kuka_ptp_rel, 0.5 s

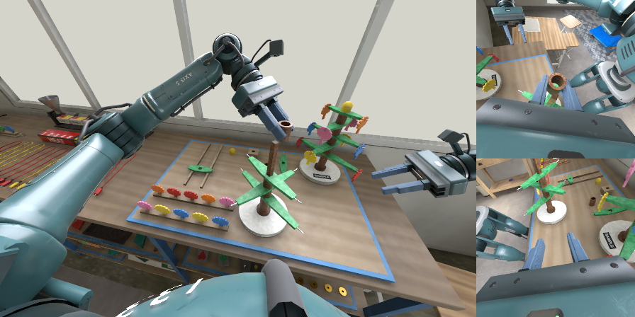R joints 60 65 -56 78 -45 87 -84, 473 -301 206, -4 85 -52, 100 5 0, 44. L joints 85 23 -60 81 -54 89 -55, 434 -17 351, -39 -69 -61, -87 50 0, 28. Torso joints 389. Base. Camera 113 17 527, 75 16 -64, 21 -98 0

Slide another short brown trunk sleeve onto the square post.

L: PTP_REL {A1 -2.71, A2 2.26, A3 -0.23, A4 1.90, A5 -0.76, A6 -0.43, A7 -1.91}
L: GRIP(1.3)
